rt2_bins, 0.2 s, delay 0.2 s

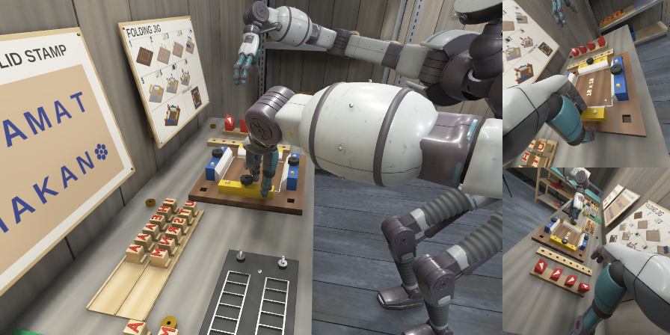R 715 -462 210, 0 1 -100, 49 87 1, 119, tips 22 -35 139, 30 150 140, 6 151 141. L 770 83 77, 0 0 -100, -16 99 0, 28, tips 22 -26 153, 22 -93 155, 9 -55 93. Camera 893 695 479, -14 -86 -50, -99 15 1

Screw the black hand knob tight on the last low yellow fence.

0 128 128 128 128 128 128 0 128 128 128 128 128 128 128 128 128 145 130 128 128 128 128 201 128 128 128 128 127 128 128 128 128
